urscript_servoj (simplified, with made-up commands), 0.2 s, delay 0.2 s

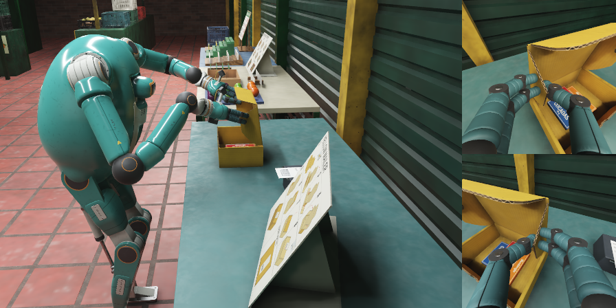R joints 32 38 -21 130 21 -61 113, 522 -103 974, 81 44 -38, 50 -86 7, 0, tips 0 -10 146, 12 8 146, -12 4 146. L joints 46 69 -45 132 14 -47 149, 519 144 972, 82 -43 -39, -49 -87 -7, 1, tips 0 11 146, 12 -9 146, -12 -4 146. Torso joints 462. Base. Camera 454 -1526 1410, 1 93 -37, 100 -2 -1
right: servoj([0.5655, 0.6571, -0.3698, 2.2741, 0.3739, -1.0623, 1.9657])
right: rq_move(255)
right: set_thumb([0.000, -0.010, 0.146])
right: set_index([0.012, 0.008, 0.146])
right: set_middle([-0.012, 0.004, 0.146])
left: servoj([0.8046, 1.1984, -0.7777, 2.3093, 0.2457, -0.8132, 2.5983])
left: rq_move(253)
left: set_thumb([0.000, 0.011, 0.146])
left: set_index([0.012, -0.009, 0.146])
left: set_middle([-0.012, -0.004, 0.146])
set_torso([0.462])
set_base([0.000, 0.000, 0.0000])

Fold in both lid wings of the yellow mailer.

right: servoj([0.3458, 0.5036, -0.4814, 2.2966, -0.1033, -0.8390, 1.9502])
right: set_thumb([0.000, -0.002, 0.142])
right: set_index([0.012, 0.001, 0.144])
right: set_middle([-0.012, -0.001, 0.143])
left: servoj([0.5291, 0.9485, -0.7437, 2.3444, -0.2908, -0.8878, 2.5611])
left: rq_move(255)
left: set_thumb([0.000, 0.003, 0.142])
left: set_index([0.012, -0.002, 0.144])
left: set_middle([-0.012, 0.000, 0.144])
set_base([0.000, 0.000, -0.0001])
